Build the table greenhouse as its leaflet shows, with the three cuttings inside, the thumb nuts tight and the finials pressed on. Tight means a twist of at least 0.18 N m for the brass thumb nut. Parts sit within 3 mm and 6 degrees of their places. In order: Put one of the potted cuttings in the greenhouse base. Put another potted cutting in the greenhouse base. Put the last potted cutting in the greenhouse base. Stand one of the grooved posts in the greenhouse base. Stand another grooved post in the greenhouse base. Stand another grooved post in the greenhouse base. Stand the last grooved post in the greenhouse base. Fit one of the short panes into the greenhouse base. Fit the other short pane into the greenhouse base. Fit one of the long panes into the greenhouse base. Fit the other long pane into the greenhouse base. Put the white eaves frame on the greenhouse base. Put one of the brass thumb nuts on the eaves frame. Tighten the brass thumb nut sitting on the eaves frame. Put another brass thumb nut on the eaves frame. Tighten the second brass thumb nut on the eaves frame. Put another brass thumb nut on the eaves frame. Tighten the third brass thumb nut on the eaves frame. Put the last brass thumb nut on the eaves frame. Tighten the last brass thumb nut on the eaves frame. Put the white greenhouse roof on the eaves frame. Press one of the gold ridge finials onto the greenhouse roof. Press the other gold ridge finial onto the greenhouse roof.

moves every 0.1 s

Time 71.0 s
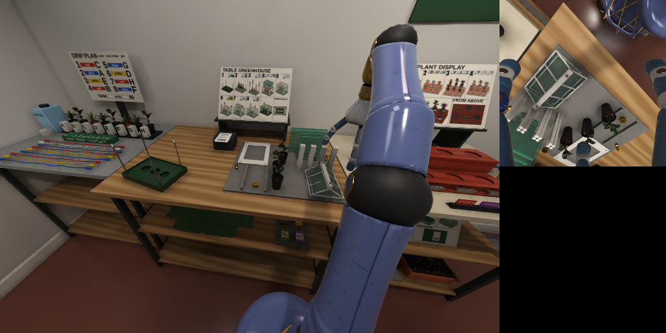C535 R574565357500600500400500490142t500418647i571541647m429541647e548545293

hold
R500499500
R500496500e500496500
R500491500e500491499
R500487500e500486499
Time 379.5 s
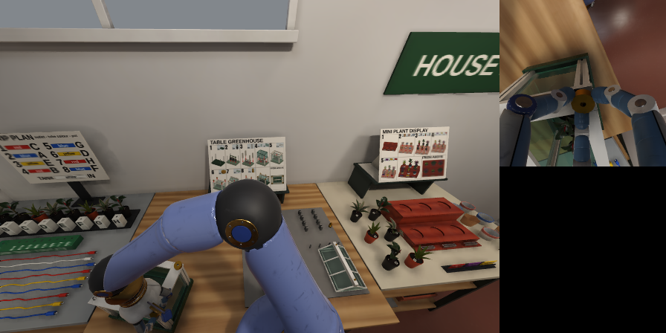C535 R431658286500600500415500448020t500482646i517510646m485508646e499550288

R501500497500554500500
R501499497500555501500i491491495
R501499497499555500500
R500500497499554500500
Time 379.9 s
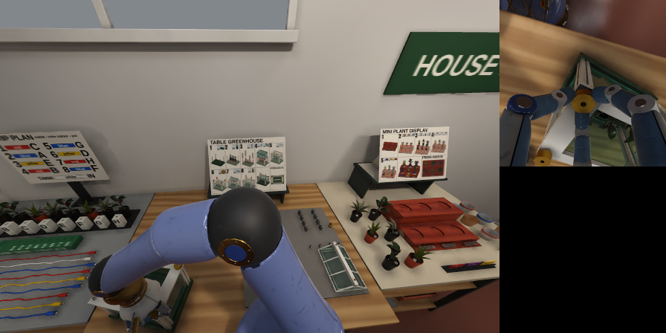C535 R432658286500600500404500527020t500482646i517510646m485508646e498549283

R500500497500554500500
R500499497500554500500
R499500497500555500500i491490495m512494494
R499500498500555500500
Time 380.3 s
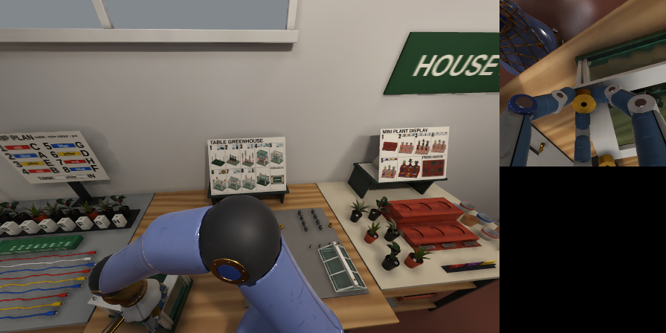C535 R432658286501600500454500589020t500482646i517510646m485508646e497548278

R499499498500554501500
R499500498500554501500
R499500499500554500500
R498500499500555500500
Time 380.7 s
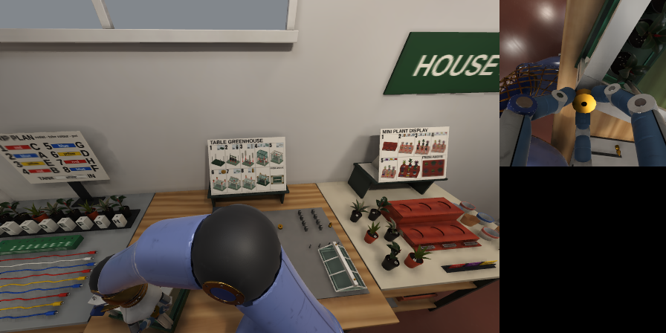C535 R432658286500600500533500594020t500482646i518509646m486508646e496548274

R498500499500555500500
R499500500500554500500
R499500500500554500500
R499500500500555500500
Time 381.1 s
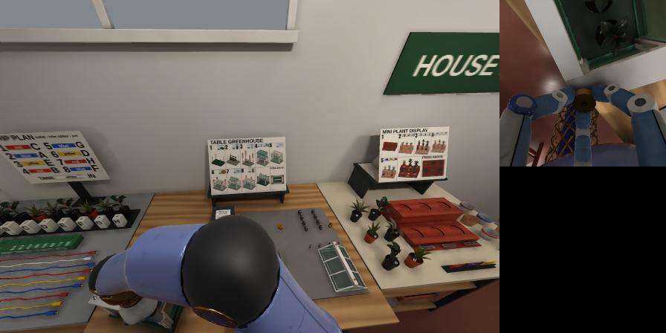C535 R432658286500600499592500540020t500482646i518509647m486508646e495548270

R500500500500551500500i489490494m510493495
R500500501500532500500
hold
hold
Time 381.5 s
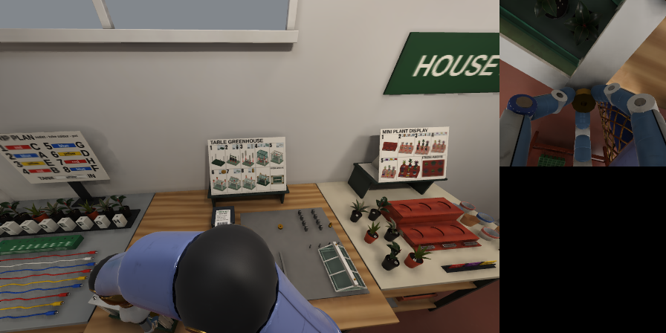C535 R431658286500600499600500491020t500482646i518509646m486508646e495548268

hold
R500500501500497500500t500505498i494495497m505497497
R500500501500495500500t500499500i499500500m501500500
R500500501501494500500i501500500m499501500
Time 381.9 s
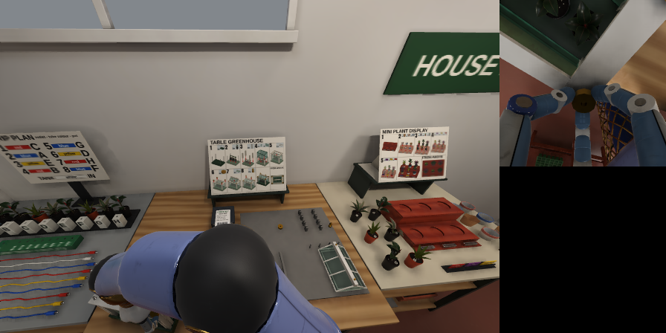C535 R431658286500600499600500494021t500481646i518509647m485508647e495548268

R500500500501491499500t500498500i502500500m499501500
R501500500500474499500t500498500i503501500m499501500
R501500500500455500500t500497500i503501500m498501500
R501500501500447500500m498502500
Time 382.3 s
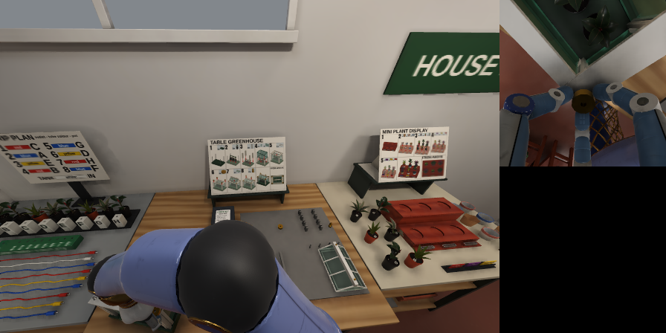C535 R431658286500600500595500532027t500479647i521510647m483509647e495548269

R500500500500446500500i501500500m498502499
R500500500500445500500t500499500i500501500m497502500
R500500500500445500500i499501500
R500500500500446500500t500499500
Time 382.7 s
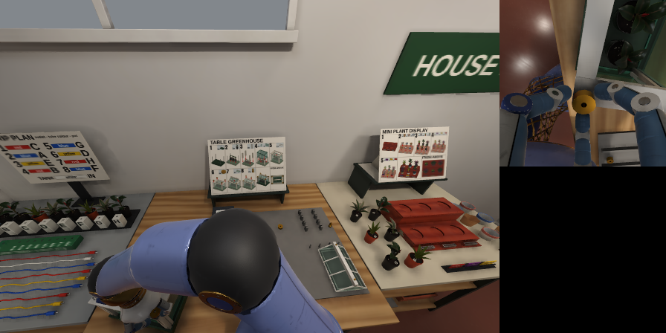C535 R431658286500600500541500591031t500477647i522511647m480511647e496548273

R500500500499446500500
R500499500500446499500
R500499500500445500500
R500500499500445500500
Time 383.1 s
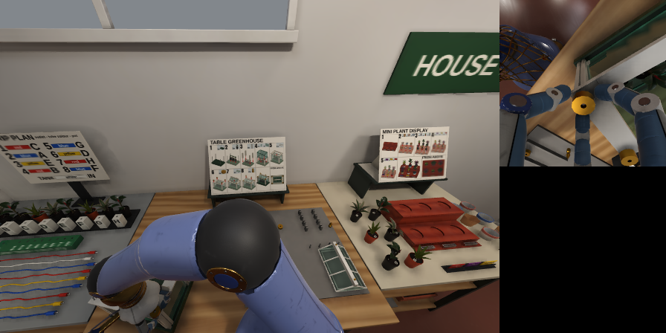C535 R431658286500600500461500592032t500476647i521512647m480512647e497548278

R501500500500446500500
R501500500500446499500
R500500500500446499500
R500500500500446500500
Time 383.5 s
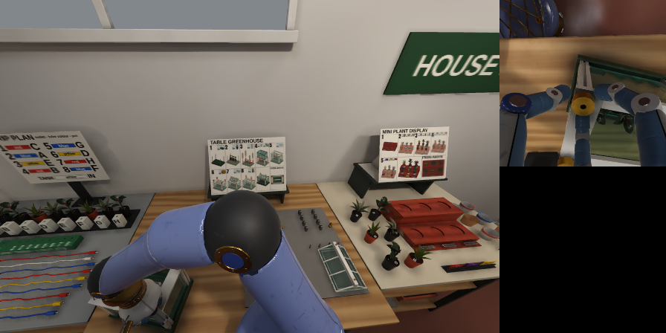C535 R432658286500600500406500535032t500476647i521512647m479512647e498549282

R500500500500446500500
R500499500500445500500e503504517
R500499500500445500500
R500500501500446500500
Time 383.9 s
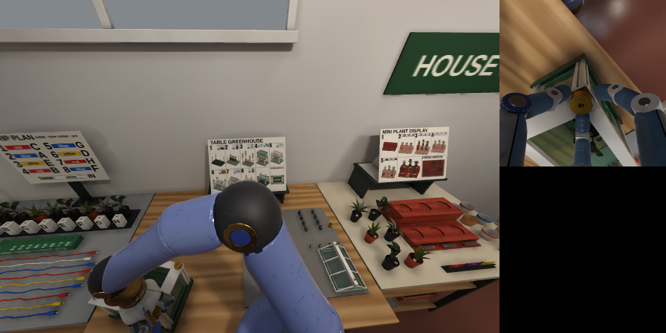C535 R431658286500600500411500455032t500476647i521512647m479512647e499550288

R500500500500446499500
R500500500500446499500
R500500500500446500500
R500500500500446500500
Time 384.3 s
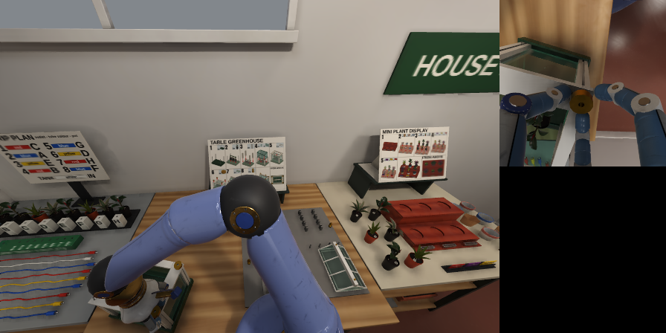C535 R431658286500600500471500404032t500476647i521512647m479512647e500553295

R500500500500446500500
R501500500500445500500
R501500500500445500500
R500500500500446500500
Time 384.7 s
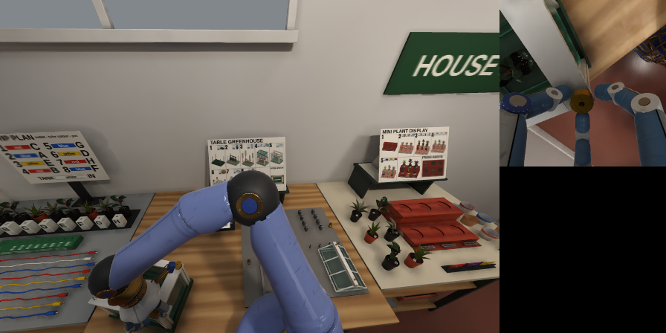C535 R432658286500600500551500414032t500476647i521512647m479512647e501557303

R500500500500446500500
R500500500500446500500
R500500500500446500500
R500500500500446500500
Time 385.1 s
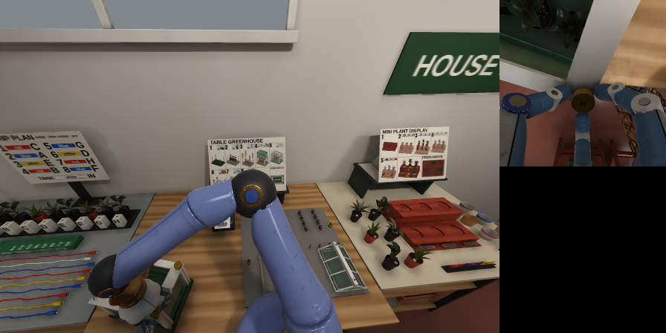C535 R431658286500600500597500478032t500476647i521512647m479512647e502562311

R500500500500449500500
R500500500500468500500
R500500500500489500500
hold
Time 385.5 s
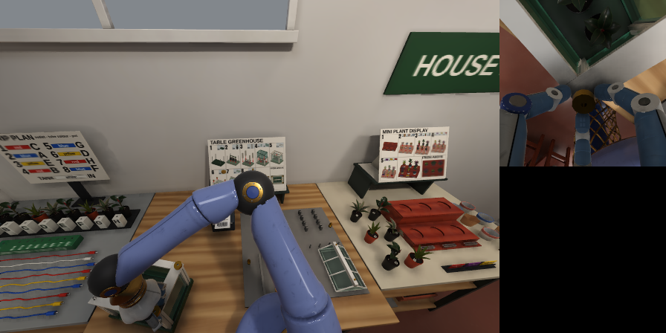C535 R431658286500600500597500526032t500476647i521512647m479512647e502567316

hold
R501500500500503500500t500503500i497499500m503499500
R501500500500505500500t500505500i495498500m505497500
R500500500500505500500t500505500i495498500
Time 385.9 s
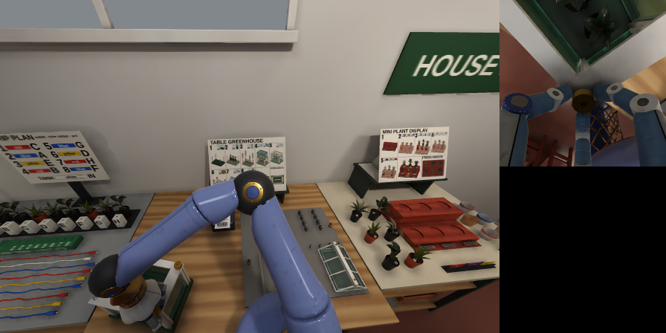C535 R432658286500600500597500523027t500479647i519511647m481511647e502566315

R500499500500508500500t500505500i495497500m505497500
R500499500500526500500t500505500i499500500m505497500
R500500500500545500500t500502499i495498498m504498498
R500500500500553500500t500506497i490496495m508495495
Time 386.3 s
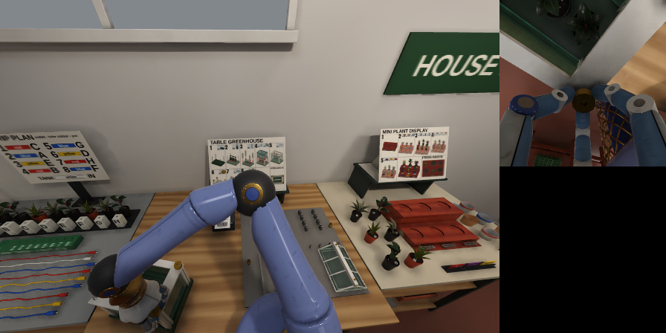C535 R431658286500600500599500485022t500482647i518510648m485509648e502563312

R501500500500554500500t500509495i485493492m511493493
R501500500500555500500t500510495i485493492m512493493
R501499500500555500500i486493493
R501499500500554500500i487493494m512495494
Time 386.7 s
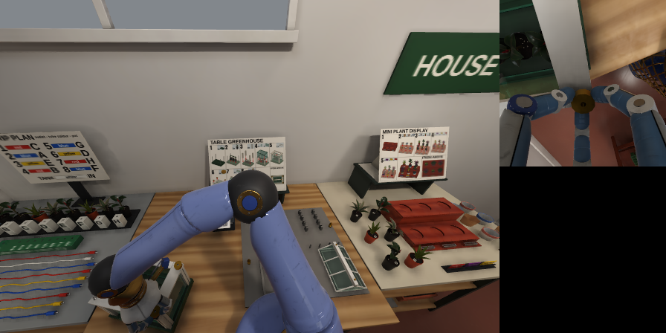C535 R431659286500600500557500418020t500482646i517509646m485507646e501557303

R501499499500554500500
R501499499500555500500
R502499499500555500500
R502499499500554500500
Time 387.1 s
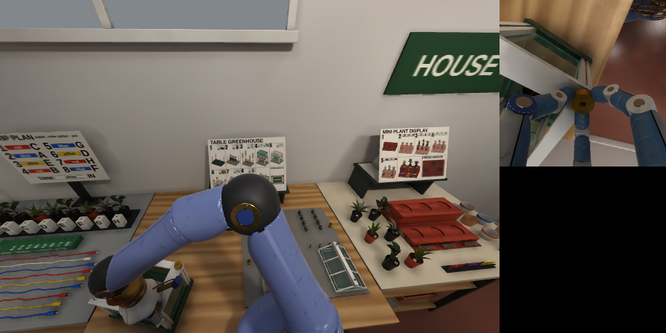C535 R431659286500600500478500402020t500482646i517509647m485508646e500553295

R501499498499554500500
R501499498499554500500
R501499498500554500500
R501499498500554499500
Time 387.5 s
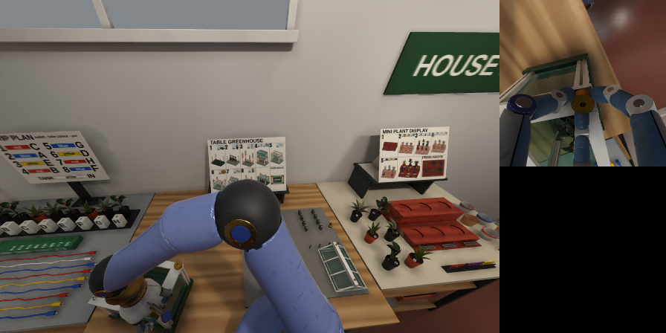C535 R431659286500600500414500449020t500482646i516509647m485507646e499550288

R501499498499555500500
R501499498500555500500
R501499497500554500500
R500500497500554500500
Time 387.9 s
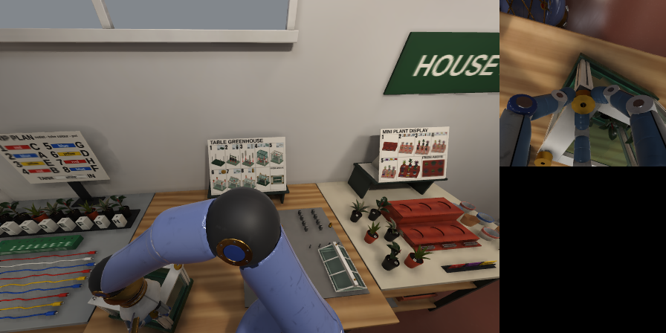C535 R432659286500600500404500528020t500482646i516510647m484508647e498549283

R500500498500554500500
R500500498500554500500
R500500498500555500500
R499500498500555500500
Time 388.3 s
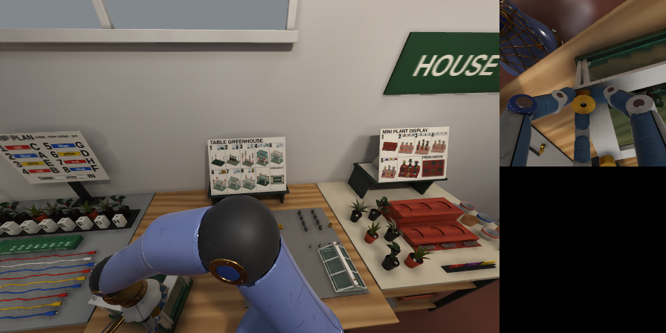C535 R432659286500600500455500589020t500482646i516509647m484508647e497548278

R499500498500554500500
R499500499500554500500
R499500499500555500500
R499500499500555500500
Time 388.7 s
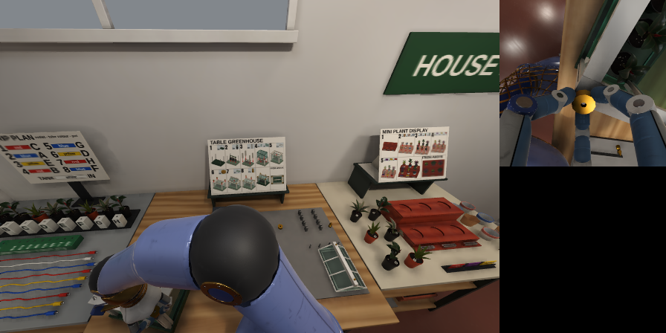C535 R431659286500600500525500597020t500482646i516509647m484508647e496548274

R500500499500554500500
R500500499500554500500
R500500500500554500500
R500500500500555500500
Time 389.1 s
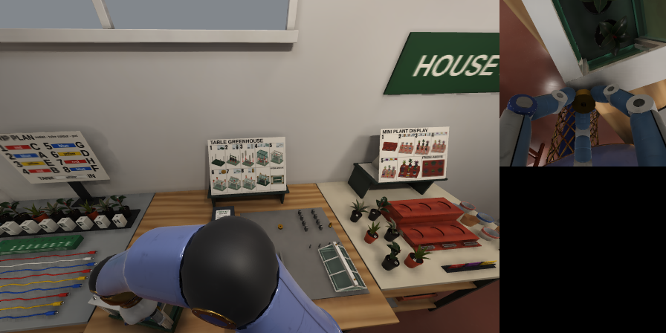C535 R431659286500600500592500539020t500482646i517509647m485509646e495548270

R500500500500551500500
R500500500500532500500
hold
R500500500500502500500
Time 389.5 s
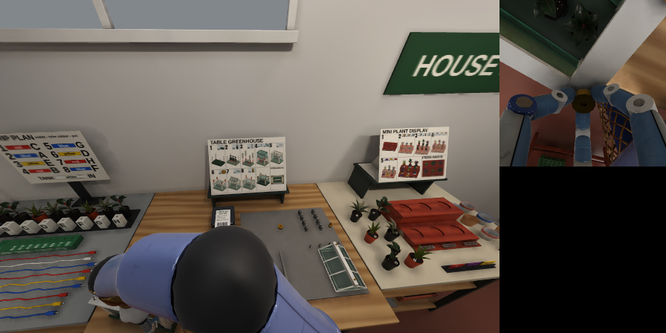C535 R431659286500600500600500491020t500482646i517509647m485509646e495548267

hold
hold
R501500500500498500500t500507497i490495496m509495496
R501500500500495500500t500502499i496498499m503498499
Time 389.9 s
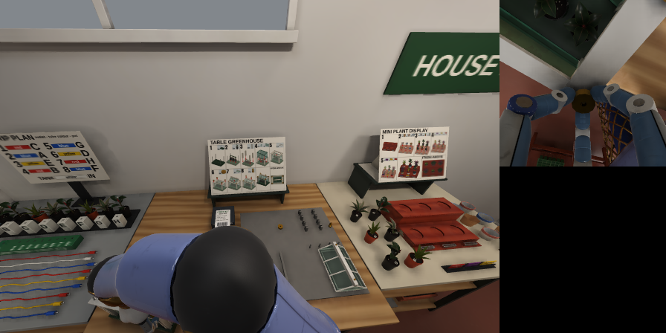C535 R431659286500600500600500493020t500482646i517509647m485508646e495548267

R500500500499494500500t500499500i501500500m500501500
R500500500499492500500t500499500i501500500m499501500
R500500500500479500500t500499500i502501500m499502500
R500500500500465500500t500498500i503501500m498502500
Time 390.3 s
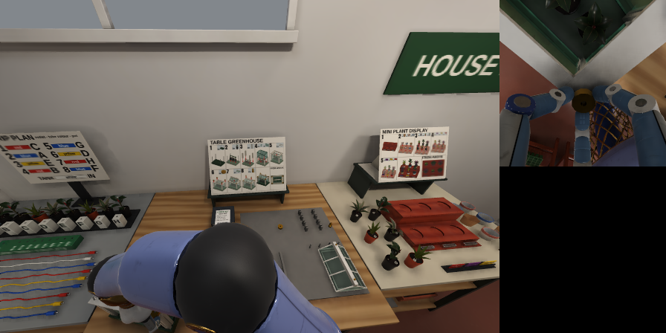C535 R431659286500600500598500517025t500480647i519511647m483509647e495548268

R500500501500458500500t500497500i504501500m497503500
R500500500500456500500i504500500
R500500500500456500500m499501500
R500500500500456500500i503500500
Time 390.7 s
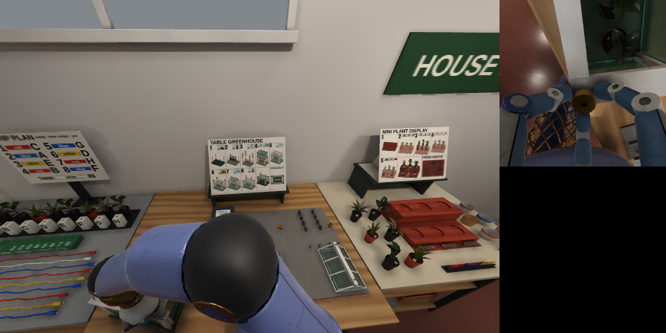C535 R431659286500600500568500574031t500477647i522511647m481512647e496548271

R500500500500456500500
R500500500499459500500i501500500
R500500500499474500500
Ri499500500
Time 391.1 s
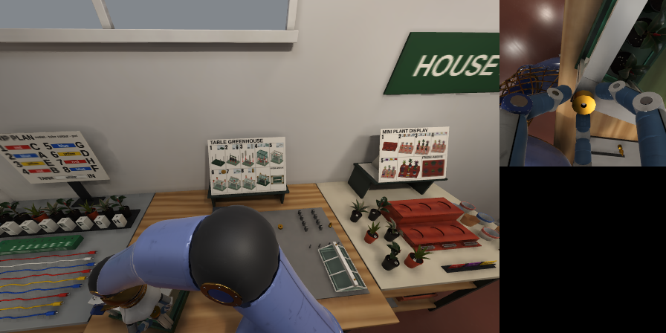C535 R431659286500600500526500597031t500477647i523511647m481512647e496548274

hold
hold
Rt500505500i495499500m505497500
hold
Rt500505500i495499500m505497500
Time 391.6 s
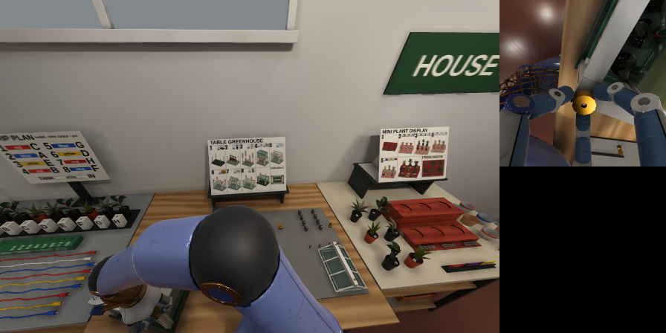C535 R431659286500600500526500597025t500481647i520511647m483510647e496548274

Rt500505500i495498500m500499499
Rt500500499i495498500
Rt500505498i495497498m508495497
Rt500512494i486491492m519489491
Rt500518491i479488487m526486485
Rt500515493i483491490m521488488
Rt500514493m520489488
hold
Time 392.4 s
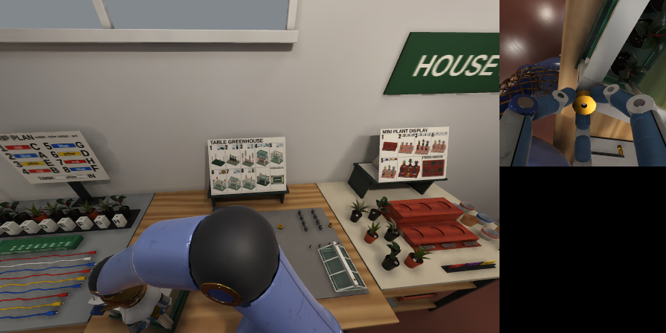C535 R431659286500600500526500597020t500483646i517509646m485509647e496548274

hold
R500499500500513500500
R500499500500526500500
R500500500500531500500
